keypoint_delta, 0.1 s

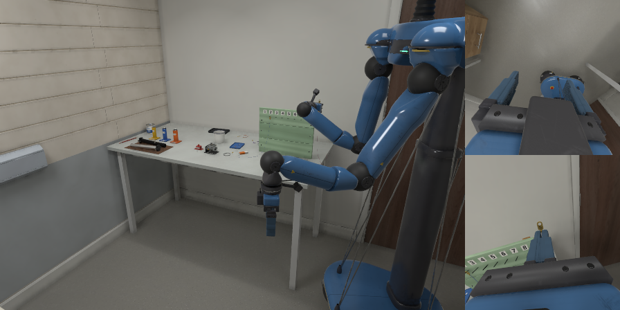R 471 350 1666, 54 9 83, 83 7 -55, 2. L 116 582 870, 0 100 0, 9 0 100, 94. Base. Camera 716, -1 36 93, 100 2 0

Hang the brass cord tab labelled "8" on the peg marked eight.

R474542511493516502487514508 L500500500 B500500500
